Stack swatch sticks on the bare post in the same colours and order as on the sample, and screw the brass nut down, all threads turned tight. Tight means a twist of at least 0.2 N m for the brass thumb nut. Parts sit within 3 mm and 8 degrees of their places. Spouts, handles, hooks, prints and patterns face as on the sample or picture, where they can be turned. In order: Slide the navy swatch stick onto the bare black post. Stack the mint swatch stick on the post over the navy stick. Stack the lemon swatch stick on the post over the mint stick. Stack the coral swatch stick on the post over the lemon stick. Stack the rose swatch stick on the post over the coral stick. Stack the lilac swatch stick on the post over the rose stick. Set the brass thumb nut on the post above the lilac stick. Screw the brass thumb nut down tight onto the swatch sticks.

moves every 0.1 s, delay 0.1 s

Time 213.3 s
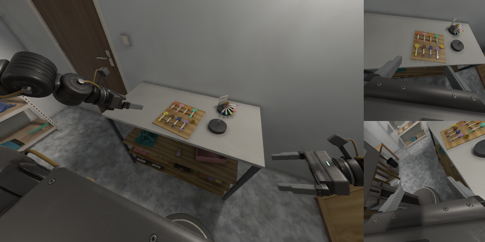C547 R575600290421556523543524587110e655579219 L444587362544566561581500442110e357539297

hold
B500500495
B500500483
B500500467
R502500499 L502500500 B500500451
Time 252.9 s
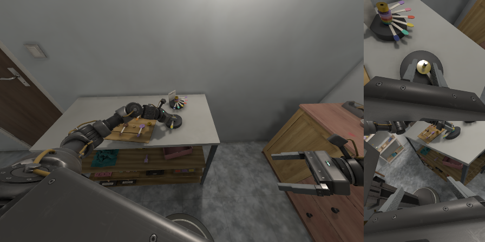C547 R575600290421556523543524587110e655579219 L486649401558565549564501423048e399608325

hold
hold
L500491500
L499482501500499500500
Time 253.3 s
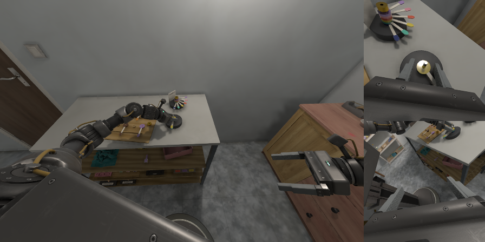C547 R575600290421556523543524587110e655579219 L487648400558565549564501423048e399607325

L491470503500497500500
L481466505501495500500
L463472510501494499500
L450484513501494499500
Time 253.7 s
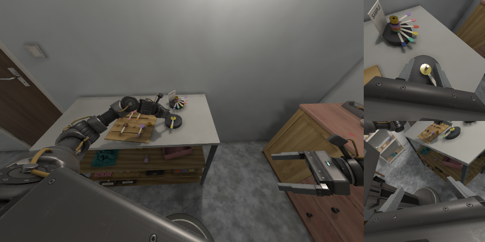C547 R575600290420556523542524587110e655579219 L479637402556564553568501427048e393601326

L441495516500494499500
L439502517500494499500
L439505517501494499500
L441507516501494499500
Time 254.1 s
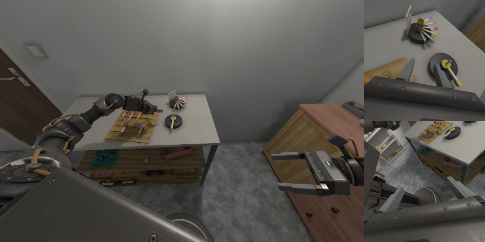C547 R575600290421556523543524587110e655579219 L456636409552563557574500433048e382596320

L441507516501494499500
L440508517501494500500
L440508517501494500500e487494489
L440508517501494499500
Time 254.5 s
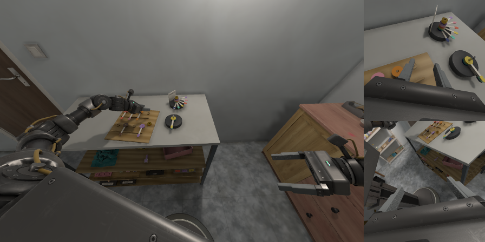C547 R575600290421556523543524587110e655579219 L433639415548562562579501439048e375592315

L440509516500494499500
L441509516501494500500
L442511516501493500500
L446512514501493499500
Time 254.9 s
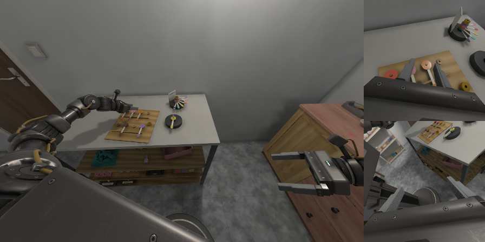C547 R575600290421556523543524587110e655579219 L410643421543561566584500445048e373590314

L454513512501494499500
L464513510501494500500
L477513507500495500500
L487511504500496500500
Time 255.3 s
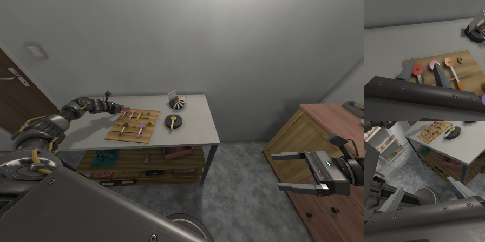C547 R575600290421556523543524587110e655579219 L395648425539560570588500452048e375591316

L495507501
hold
L500500500
hold
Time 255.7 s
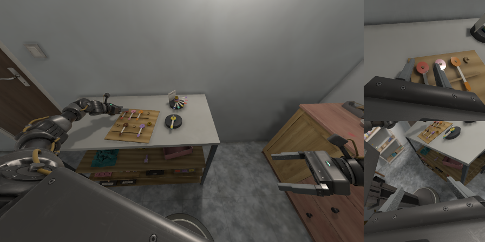C547 R575600290421556523543524587110e655579219 L393650426538560571588500453048e376591316

hold
L502506502500500500496
L502512504
L502514504
L501511502500501500496
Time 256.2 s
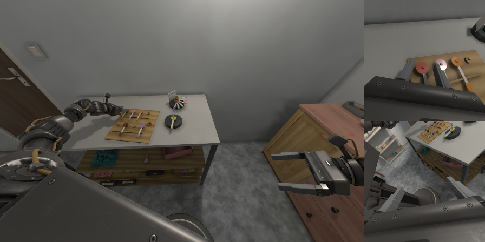C547 R575600290421556523543524587110e655579219 L394653427538560571588500453044e378593318

L500506500
hold
hold
L500500500500500500496
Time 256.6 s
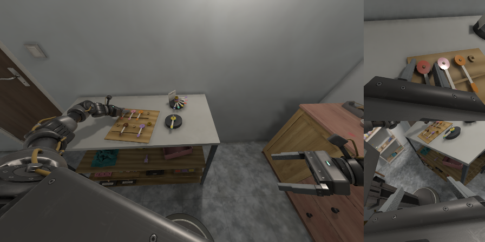C547 R575600290421556523543524587110e655579219 L394655427538560570588500452043e379593319

L500500500
L500500500500500500496
hold
L500500500500500500496
